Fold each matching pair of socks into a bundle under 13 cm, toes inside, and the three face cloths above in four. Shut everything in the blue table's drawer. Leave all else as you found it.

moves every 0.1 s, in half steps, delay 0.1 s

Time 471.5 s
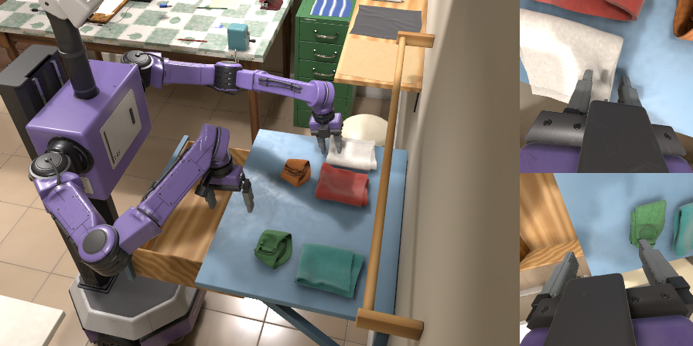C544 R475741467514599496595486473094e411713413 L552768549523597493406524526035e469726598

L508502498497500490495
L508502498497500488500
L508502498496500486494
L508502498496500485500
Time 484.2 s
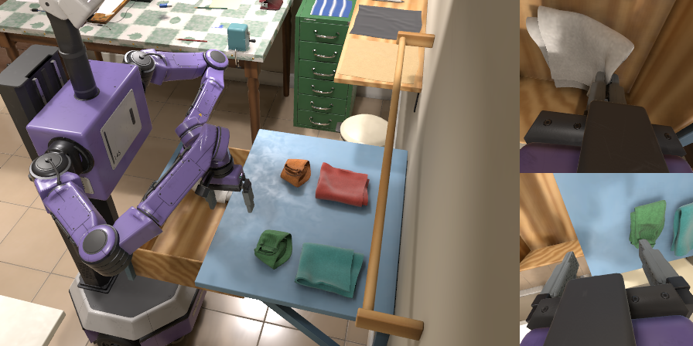C544 R475741467513599496595486473094e411713413 L443797555504599513404500527009e454736630

hold
L498510501e494510502
L498520499e492516502
L496530499498500501500e488520503
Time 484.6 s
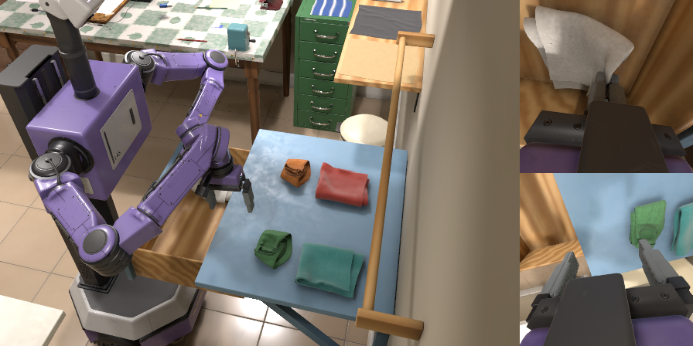C544 R475741467513599496595486473094e411713413 L442798555503599513404500527009e454736631

L498532499
L496532501
L496526501498500501500
L498516501
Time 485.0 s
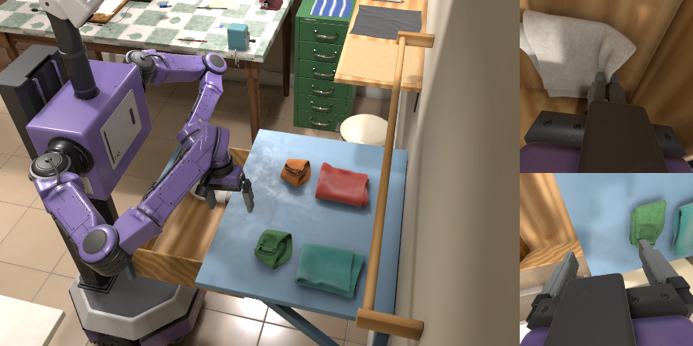C544 R475741467513599496595486473094e411713413 L442804555503599513404500527009e452739631

hold
L500502500
hold
hold
L496498501502500508506
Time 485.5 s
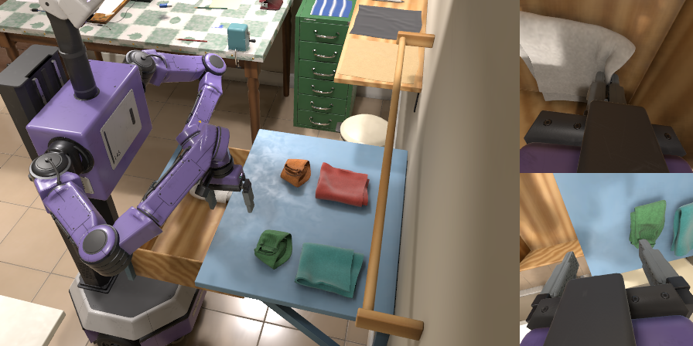C544 R475741467513599496595486473094e411713413 L442805555503599512404500527009e451740631

L492498502504500515521
L490496503506500521500
L488496503506500521500
L486494504506500521500e503500495
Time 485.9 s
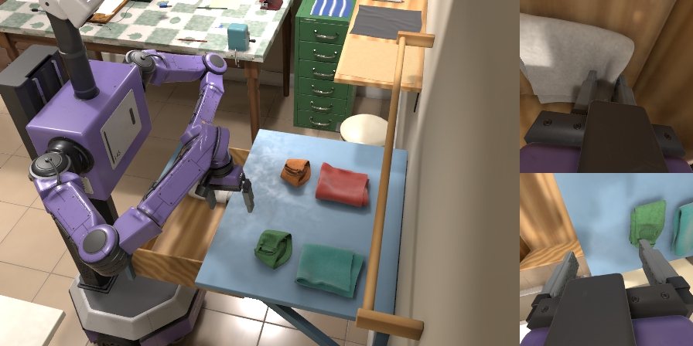C544 R475741467513599496595486473094e411713413 L440805556494599514404491527030e452739631

L485496504506500521500
L483496505506500523500
L485496504506500521500
L485496504506500521500
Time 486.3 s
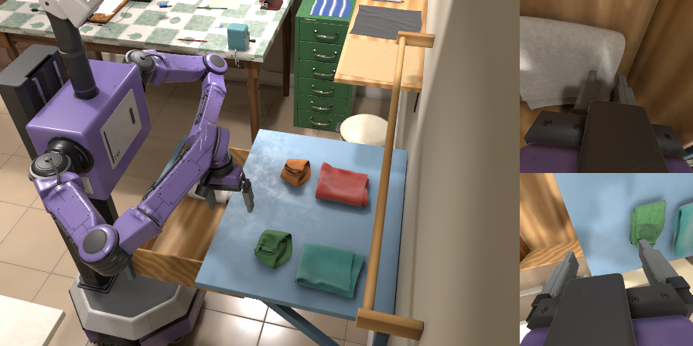C544 R475741467514599496595486473094e411713413 L438804556481597518406477526030e453739630

L485496504506500521500
L488498503
hold
hold
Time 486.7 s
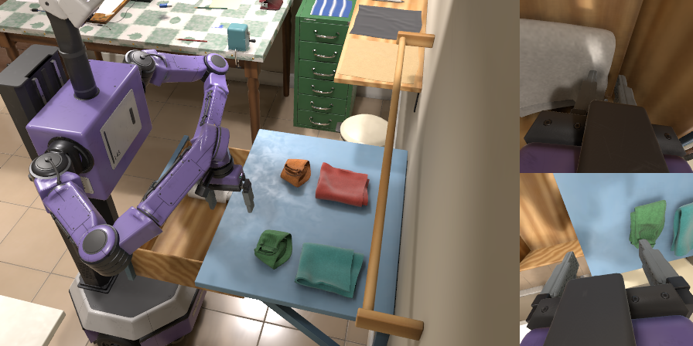C544 R475741467513599496595486473094e411713413 L435804557471593520409466525030e454739629

hold
L502488499499500498500
L504476499499500496500
L505464497498500492500e505486503
L507458496498500492500e505484503
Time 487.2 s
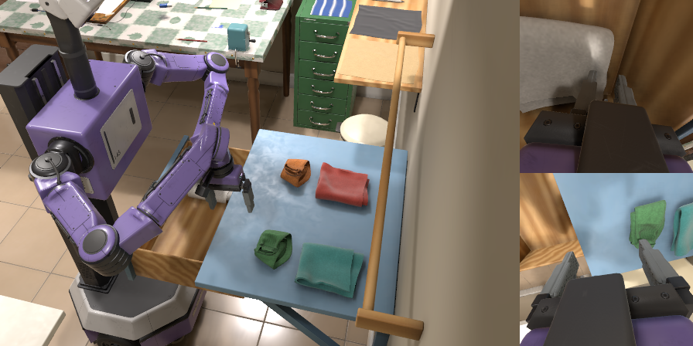C544 R475741467513599496595486473094e411713413 L436801557472594520409468526030e454738629

L509454495497500490500e508478498
L511452495497500490500e510472499
L512446493497500490500e512470499
L516440491497498490505e512470497
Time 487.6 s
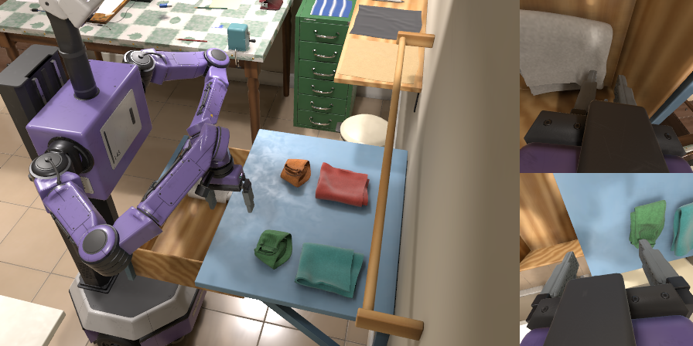C544 R475741467513599496595486473094e411713413 L437793556478596518407474526030e455734629

L522434490495498489500
L528428488493500489504
L532424487491500490500
L535422484489498490506e505456505
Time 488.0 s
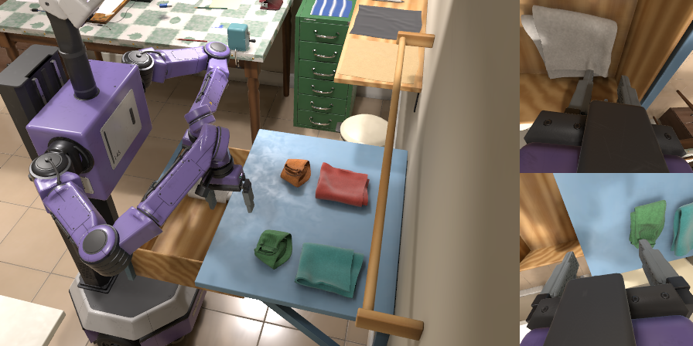C544 R475741467513599496595486473094e411713413 L442780554484598515405481526039e457727630

L539424483489498490500e503464505
L543426482490498492505e504468499
L547434481492500492500
L548442479494500493507
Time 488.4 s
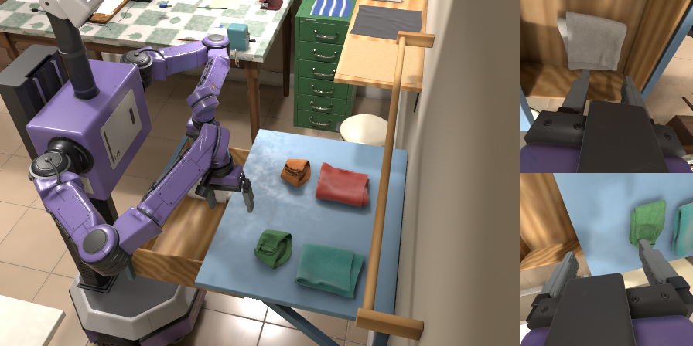C544 R475741467513599496595486473094e411713413 L449767551490599508404488526050e458720630

L554450477494500493500
L562456475495500495508
L573462472497500495500e516488475
L585464469497500495509e518492468
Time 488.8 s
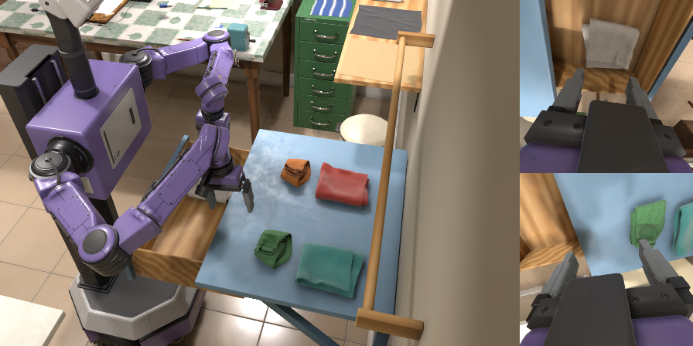C544 R475741467513599496595486473094e411713413 L459758547494600504404493527065e460715628

L595468466497500495500e521496461
L600468465497500495508e522494457
L600472463496500493500e521494455
L600472463496500493508e521492453
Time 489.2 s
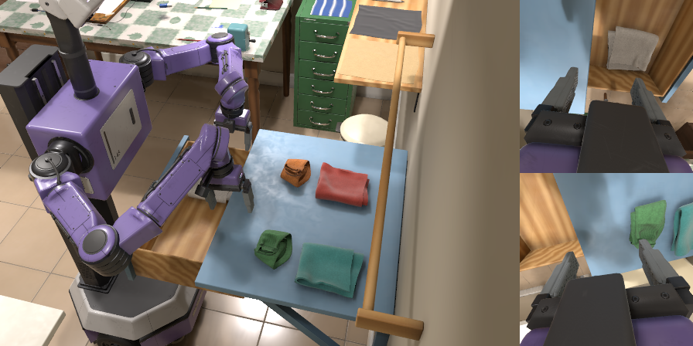C544 R475741467514599496595486473094e411713413 L476752541496600503404495527082e464714622

L595476466e520496449
L587478469497500495504e518498450
L574482474e514498459
L558486478e510500466
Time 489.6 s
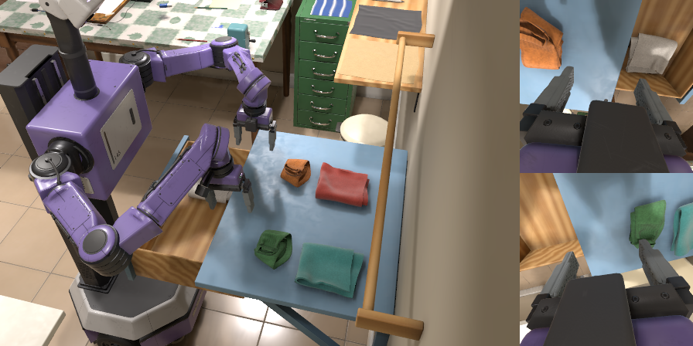C544 R475741467513599496595486473094e411713413 L492747535498600501404498527094e467713613

L538490488
hold
hold
hold
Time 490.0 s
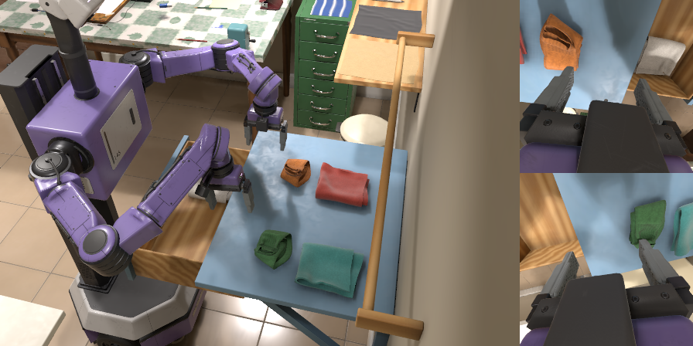C544 R475741467513599496595486473094e411713413 L499746533499600501404499527094e469712608

hold
L512506497498500494493
L525514493497500488500
L537520492496500485493
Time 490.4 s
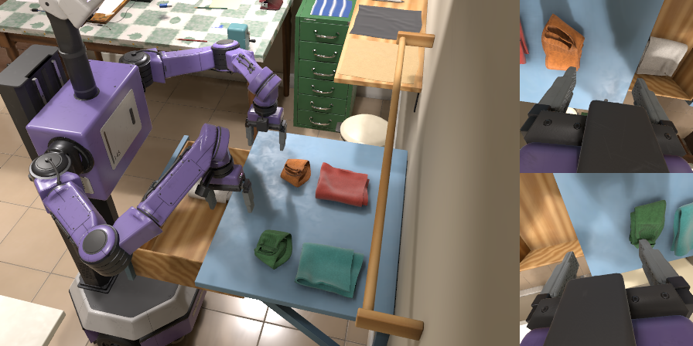C544 R475741467514599496595486473094e411713413 L500746532501600500404501527087e469713608

L545522492495500483500
L547524491493500481493e499534496
L545526490493500481500e498538494
L539526492495500483493e497536497
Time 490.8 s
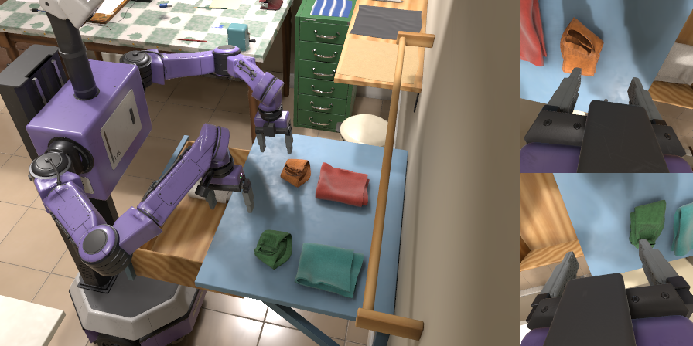C544 R475741467513599496595486473094e411713413 L508750531512599497404512527073e469717607

L533528493496500485500
L524532496496500486493
L517536495496500486500
L512538497497500488494
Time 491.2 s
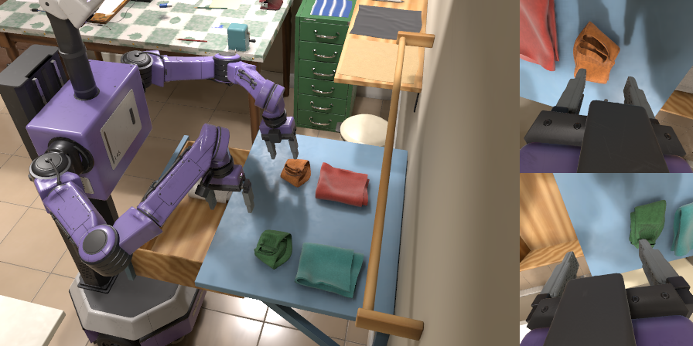C544 R475741467513599496595486473094e411713413 L513756530520598494406521526059e468723606

L510540497497500490500e493532504
L506538498498500494500
L504536499498500494500
L502530499
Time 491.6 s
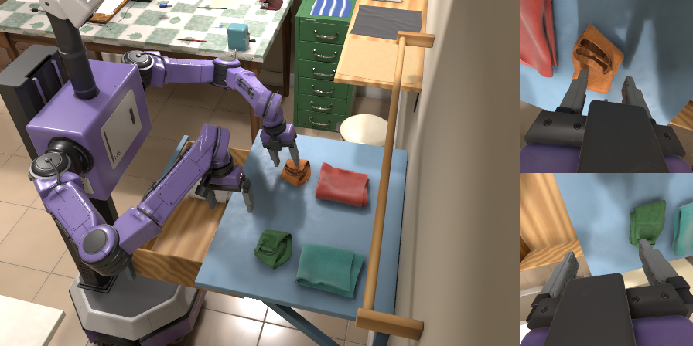C544 R475741467513599496595486473094e411713413 L515763529526596493407526526053e467728607

L500526500
L500520500
L500516500
hold
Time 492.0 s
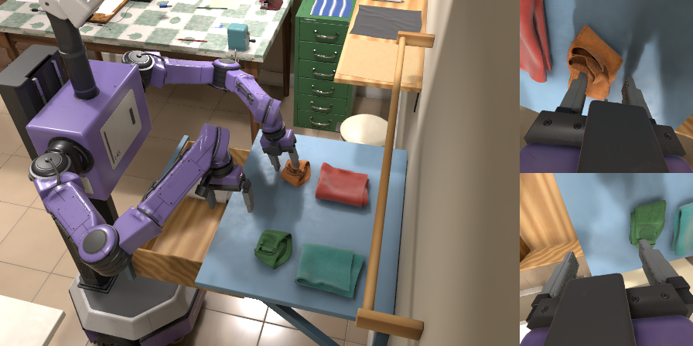C544 R475741467513599496595486473094e411713413 L515767529527596493407528526053e466730608

hold
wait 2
L504500499499500498496
L506500498498500494500
L508500498497500490496
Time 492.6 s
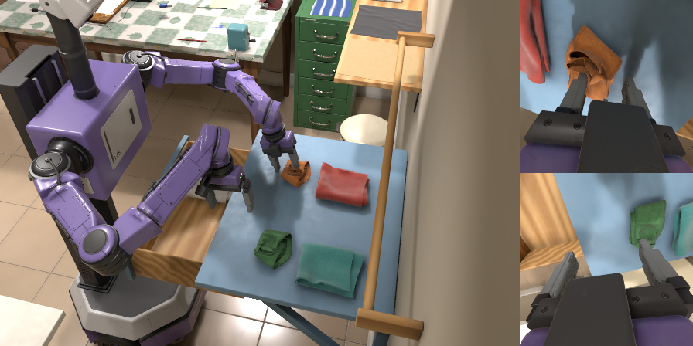C544 R475741467513599496595486473094e411713413 L515768529527596493408528526049e466731608

L508500498497500488500
L508500498497500488496e494514508
L508500498496500486500
L508500498494500485496
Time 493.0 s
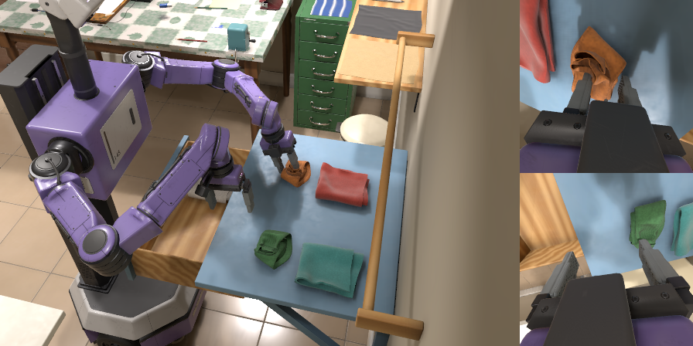C544 R475741467513599496595486473094e411713413 L517768529533594491410535525041e466732609

L508500498493500483500
L508500498494500479496
L508500498493500475500
L510502497491500467496e484520525
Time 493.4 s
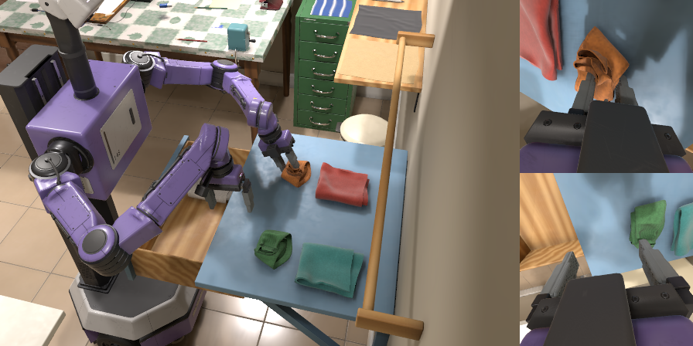C544 R475741467514599496595486473094e411713413 L518768528543589488414545524033e464734612

L510502497491500465500e481524528
L508502498493500473496
hold
L504504499499500496496
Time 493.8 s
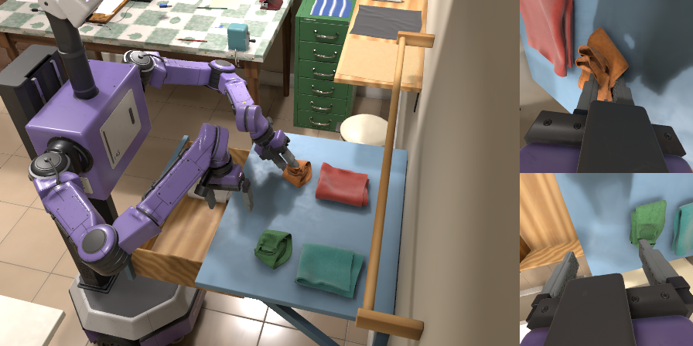C544 R475741467514599496595486473094e411713413 L519767528559579484424561521026e461737616

hold
L502502499500500500496
hold
L500502500500500500496
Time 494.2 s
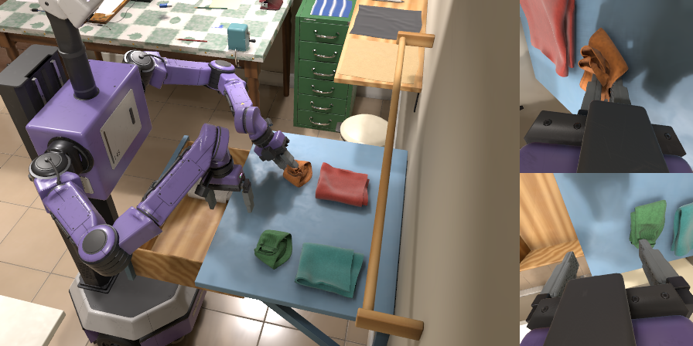C544 R475741467514599496595486473094e411713413 L519768528561578483425563521018e461737616

L500500500
L500500500500500500496
hold
L500502500500500500497
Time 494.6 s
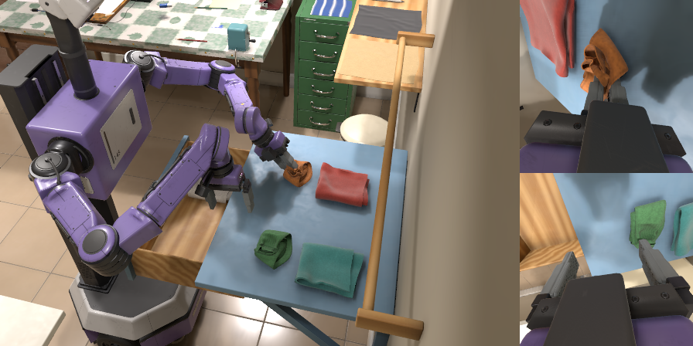C544 R475741467513599496595486473094e411713413 L519768528561578483425563521013e461737616

hold
L500502500500500500497
L500500500
L500500500500500500497
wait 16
L500500500
L498490501501500502500
L496476501501500504500
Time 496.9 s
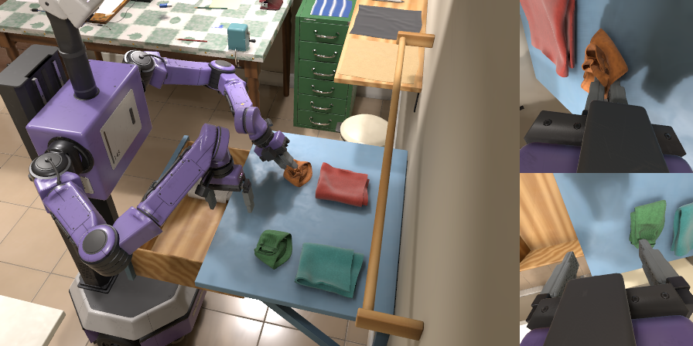C544 R475741467513599496595486473094e411713413 L519767528561578483425563521011e461737616

L492462502
L493456504501500504500
L491454505502500506497e507482496
L491454505502500506500e508484492
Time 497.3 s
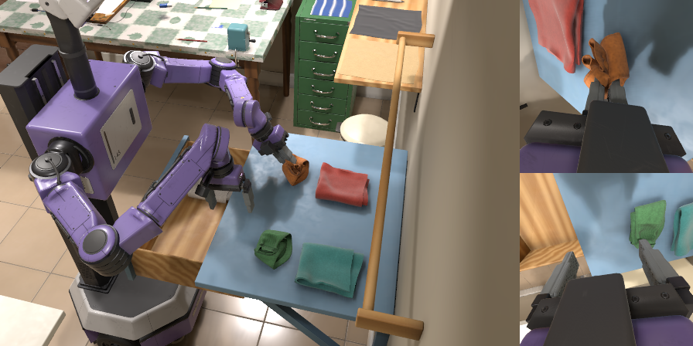C544 R475741467513599496595486473094e411713413 L518761528559579484424561521011e462734616

L486458504502500508500
L485462504502500508500
L479470508502500508500
L472474512503500510500
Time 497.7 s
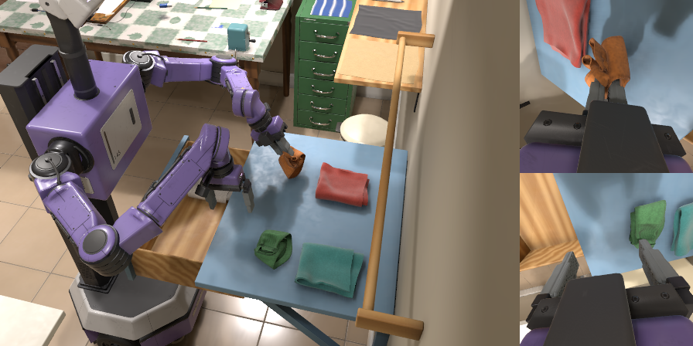C544 R475741467513599496595486473094e411713413 L516754529555582484421557522011e464731616

L459480517503500512500
L450480522504500514500e498484515
L438484525504500514500e495482520
L433484528504498515500e494480522
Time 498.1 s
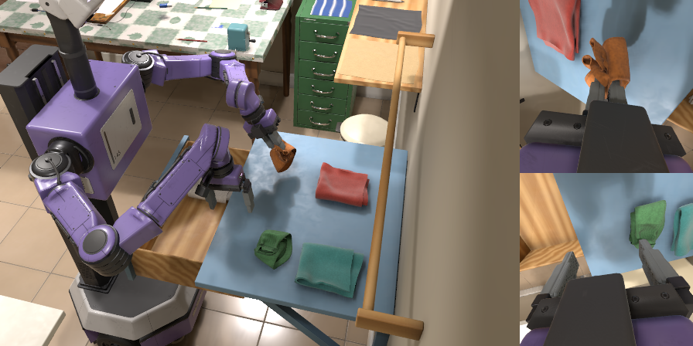C544 R475741467513599496595486473094e411713413 L508750532550586486417552523011e464727618

L427486530504498515500e492476525
L426488532505500517500
L425492530507500517500
L428496532507500517500
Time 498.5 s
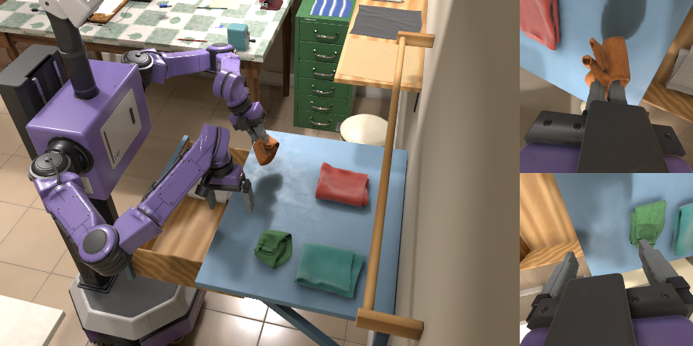C544 R475741467513599496595486473094e411713413 L495747538542590488413543524011e462724623

L428500532507500517500e488476526
L428506532507500517500e488486524
L424512533509498516500
L422518533509498518500
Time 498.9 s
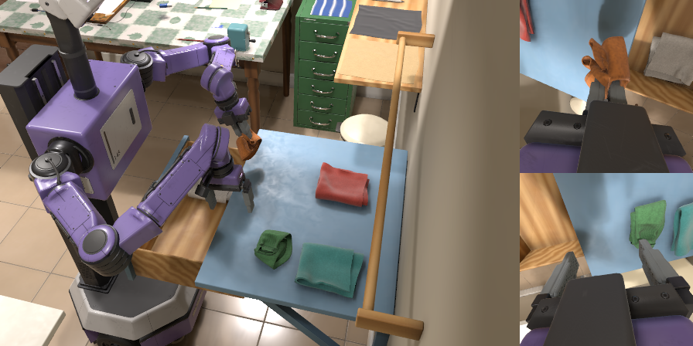C544 R475741467513599496595486473094e411713413 L482748543533594491409534525010e460719628

L424524533510498516500
L430530531510498516500
L441534526511498511500e492498510
L454538523510498508500e494510508
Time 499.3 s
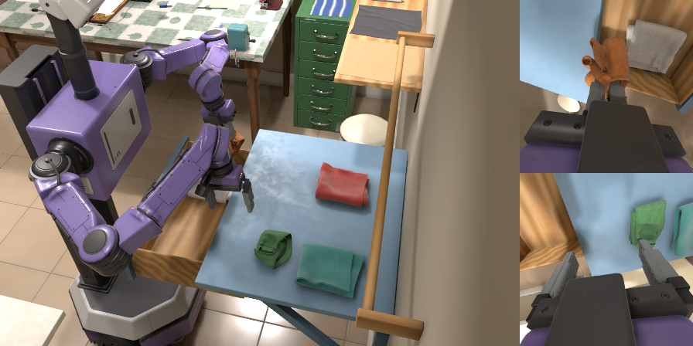C544 R475741467513599496595486473094e411713413 L469752549525597498407524526010e457716632

L469546515e493520506
L478560512506498500500e494528508
L486576508503498497500e490542503
L489590507505498495500e489554505
